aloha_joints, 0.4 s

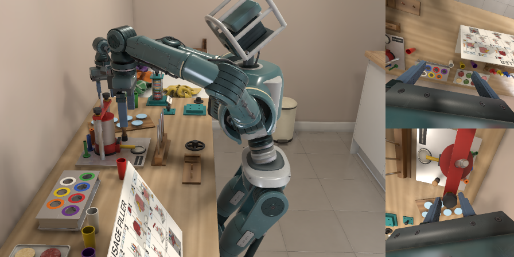R joints 104 26 -94 59 -81 97 -83, 591 -200 238, 1 0 -100, 90 44 1, 41. L joints -21 129 43 92 -52 102 -152, 400 338 389, 0 0 -100, 0 100 0, 110. Torso joints 409. Base. Camera 203 1335 826, 1 -90 -43, -100 -2 1
[-0.367, 2.250, 0.757, 1.612, -0.914, 1.787, -2.648, 1.00, 1.812, 0.448, -1.649, 1.023, -1.405, 1.699, -1.448, 0.37, 0.409, 0.000, 0.000, 0.000]

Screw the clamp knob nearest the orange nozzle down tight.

[-0.367, 2.249, 0.757, 1.613, -0.915, 1.786, -2.647, 1.00, 1.798, 0.446, -1.621, 1.019, -1.429, 1.715, -2.295, 0.37, 0.410, 0.000, 0.000, 0.000]
